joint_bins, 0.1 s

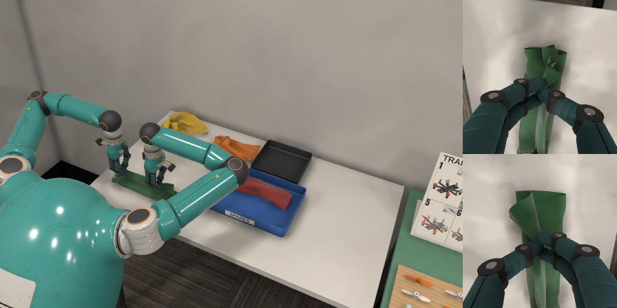R joints 118 57 -64 124 97 -97 -83, 415 -74 65, 8 0 -100, -100 5 -8, 0, tips 0 -5 146, 12 3 146, -12 5 147. L joints 122 58 -67 125 -83 94 95, 413 74 70, 11 0 -99, 99 1 11, 0, tips 0 5 145, 12 -3 146, -12 -4 146. Torso joints 320. Base. Camera -546 -745 1163, 71 29 -64, 42 -91 5

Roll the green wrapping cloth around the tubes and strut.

128 127 129 121 131 127 122 0 128 128 128 128 128 128 128 128 128 128 128 129 121 131 130 122 0 128 128 128 128 128 128 128 128 128 128 128 128 128
